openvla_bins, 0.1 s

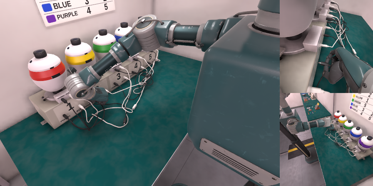R -219 44 766, -33 57 75, 77 -30 56, 1, tips 17 35 106, 20 56 109, 6 46 62, -10 44 56, -23 42 50. Base. Camera 538, -3 -78 -62

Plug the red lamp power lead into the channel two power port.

126 127 128 128 128 128 0 128 127 129 127 129 129 128 128 128 128 128 128 128 128 128 128 128 128
